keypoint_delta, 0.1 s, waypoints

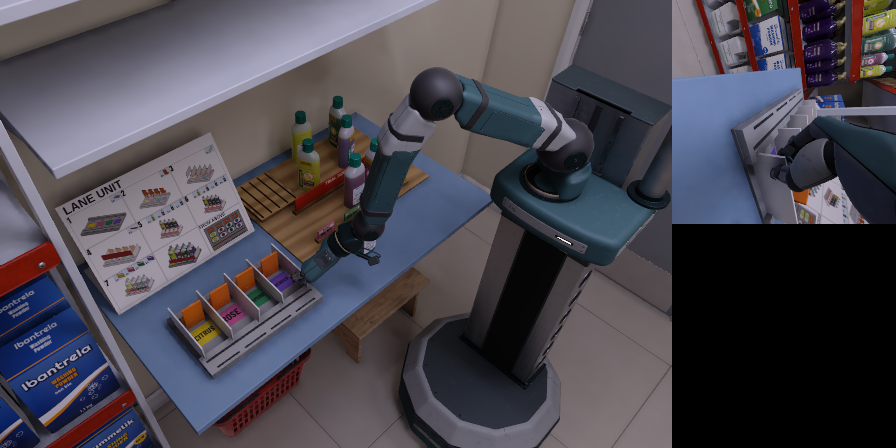R -76 1105 876, -44 79 42, -66 3 -75, 0, tips 16 41 123, 21 54 125, 5 53 125. Base. Camera 2022, 1 72 69, 100 -1 0

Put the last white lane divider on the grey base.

R500500500500501501500501501t500498500i500502500m500502500 B500500500
